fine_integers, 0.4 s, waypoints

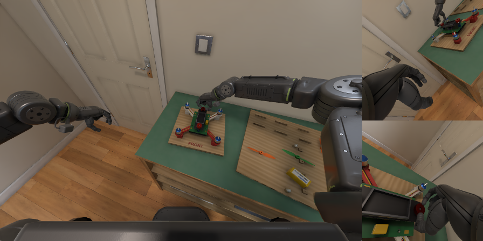R 603 -121 97, 0 -1 -100, 67 75 -1, 10, tips 13 23 90, 17 54 91, 6 36 57, -8 34 52, -17 33 46. L 428 316 173, 0 0 -100, -87 50 0, 32, tips 13 -17 104, 20 -62 105, 5 -62 105, -8 -34 55, -18 -32 50. Base. Head 0 50. Camera 129 0 561, 64 0 -77, 0 -100 0
60341,-12094,9665,11190,29334,-195,960,1300,2286,9042,1703,5371,9127,555,3642,5717,-781,3379,5178,-1716,3312,4647,42805,31570,17261,-15738,27145,4,3237,1280,-1670,10415,2029,-6151,10519,487,-6183,10491,-847,-3372,5546,-1805,-3246,5005,0,0,0,16,8709

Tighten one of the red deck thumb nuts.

60141,-12094,9465,20909,23520,-115,0,1584,3659,8423,1768,3988,8380,555,3643,5353,-796,3376,4917,-1724,3314,4401,42887,31686,17202,-15746,27148,-5,3184,1291,-1651,10416,2030,-6112,10515,484,-6187,10488,-854,-3410,5467,-1803,-3235,4937,25,51,4,13,8708
